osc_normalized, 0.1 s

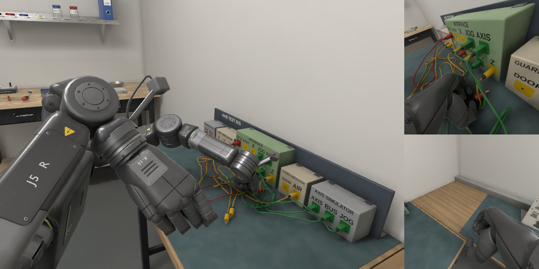R 442 -313 272, 40 27 -88, 56 -83 0, 13, tips 17 27 106, 17 67 107, 6 43 74, -10 41 66, -22 39 59. L 707 143 -3, 37 2 -93, 5 -100 0, 7, tips 17 -31 105, 18 -64 107, 6 -44 74, -10 -40 66, -21 -39 59. Base. Camera 407 -646 531, 12 93 -35, 99 -12 2

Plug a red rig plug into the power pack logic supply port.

[0.000, 0.000, 0.000, 0.000, 0.000, 0.000, 0.74, 0.000, 0.000, 0.000, 0.000, 0.000, 0.000, 0.000, 0.000, 0.000, 0.000, 0.000, 0.000, 0.000, 0.000, 0.000, 0.003, 0.002, -0.005, 0.000, 0.000, 0.000, 0.79, 0.000, 0.000, 0.000, 0.000, 0.000, 0.000, 0.000, 0.000, 0.000, 0.000, 0.000, 0.000, 0.000, 0.000, 0.000, 0.000, 0.000, 0.000]
